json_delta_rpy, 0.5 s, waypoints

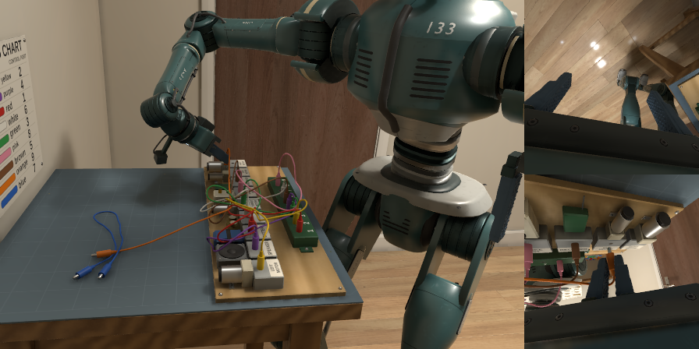R 194 -374 81, -76 10 -64, -13 -99 -1, 10. L 380 334 227, 0 0 -100, 0 -100 0, 110. Base. Camera 862 368 444, -68 -63 -37, -69 72 5

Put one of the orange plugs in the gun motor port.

{"right": {"position": {"x": -26.8, "y": 2.0, "z": -11.4}, "rotation": {"roll": 0.4, "pitch": 4.7, "yaw": 0.0}, "grip": 0.00}, "left": {"position": {"x": -0.3, "y": -0.2, "z": 0.4}}}
